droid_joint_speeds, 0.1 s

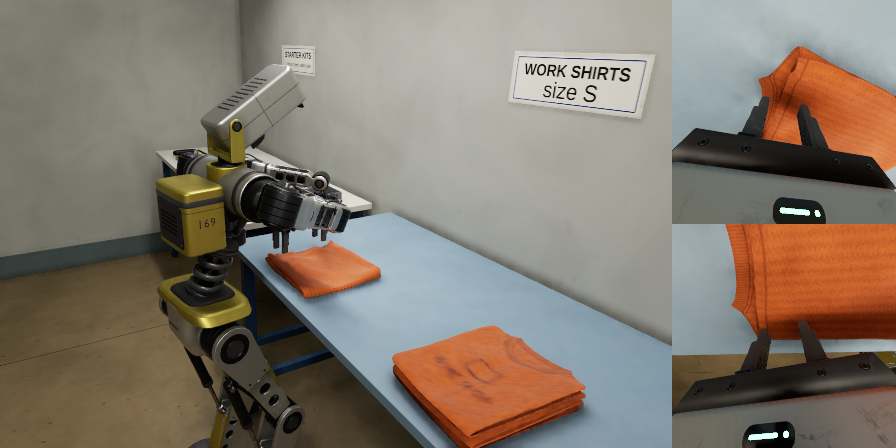R joints 67 -16 -86 75 -114 92 91, 327 175 64, 0 3 -100, -1 -100 -3, 40. L joints 77 35 -88 83 79 -84 -132, 504 179 64, 0 3 -100, -1 -100 -3, 40. Torso joints 415. Base. Camera -574 -1118 724, 63 70 -34, 75 -66 2

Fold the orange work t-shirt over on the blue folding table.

[-0.04, -0.15, 0.01, -0.37, -0.06, -0.11, 0.15, 0.63, -0.03, -0.15, -0.02, -0.21, -0.01, 0.06, -0.40, 0.63, 0.000, 0.000, 0.000, 0.00]
